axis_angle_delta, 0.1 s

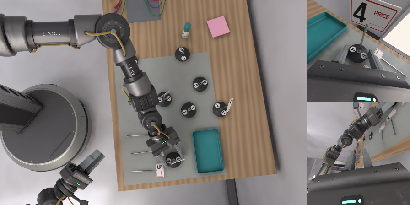R 502 213 135, 11 99 -10, 43 -13 -89, 22. L 716 360 20, 77 -29 -57, -35 -94 0, 59. Camera 623 359 1037, -10 12 -99, 78 63 0

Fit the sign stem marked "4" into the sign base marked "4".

right position: 0.0 0.0 0.0
left position: 0.0 0.0 0.0; rotation: -0.82 0.53 0.20 0.1; gripper: 7.6
